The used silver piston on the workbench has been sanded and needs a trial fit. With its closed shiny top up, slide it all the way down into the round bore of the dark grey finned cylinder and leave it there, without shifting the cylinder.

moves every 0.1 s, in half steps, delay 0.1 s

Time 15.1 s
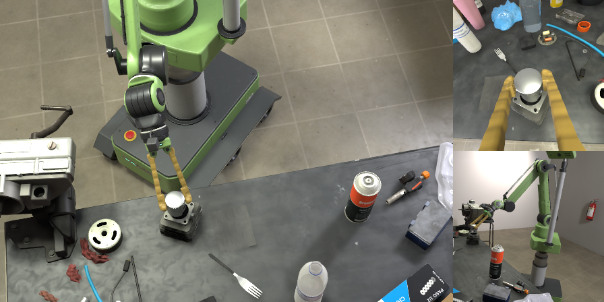C561 R464876425525564427406500467046e448741572

hold
R507500504
R510504507
R508508505
R503510502
R502518501
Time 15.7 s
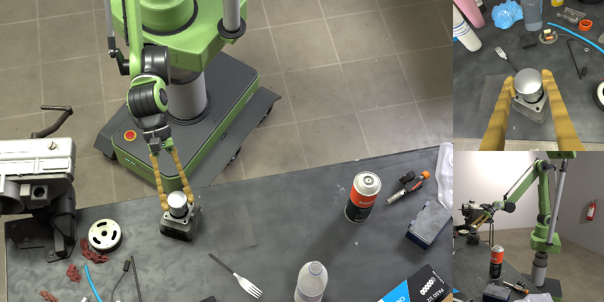C561 R465877425525564427406500467046e449741571

R502526501
R502518501
hold
hold
R502510501
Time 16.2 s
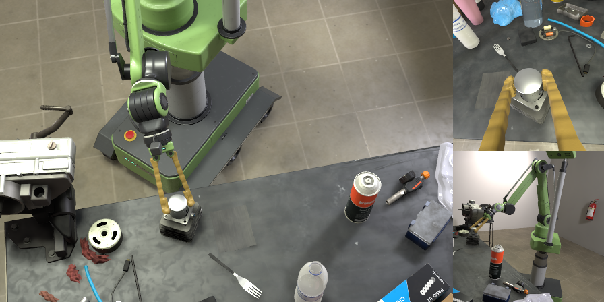C561 R465882425525564427406500467046e449742567

R503520502500500500512
R503516502
hold
hold
R502498501503500499503
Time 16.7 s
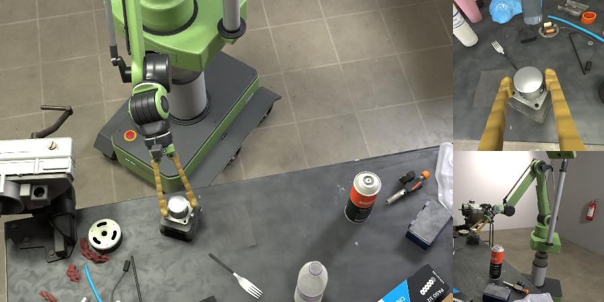C561 R466885425525564427406500467058e449743564

R502492501506500502500
R501484503511498502506
R501476506519496503500
R499470504526496505507
R502468504526496505500
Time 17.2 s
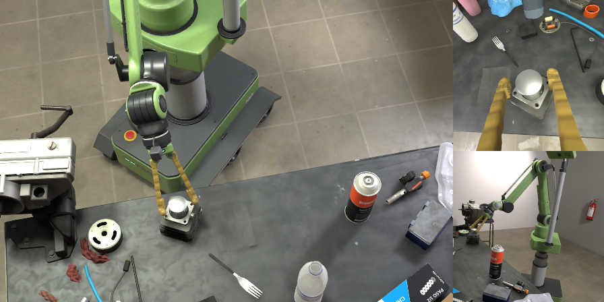C561 R465881426526572436406503466068e449742568

R504468505526496505504
R509474508527494506500
R514480512527494506500
R520488513527496506500
R525494514527496506500
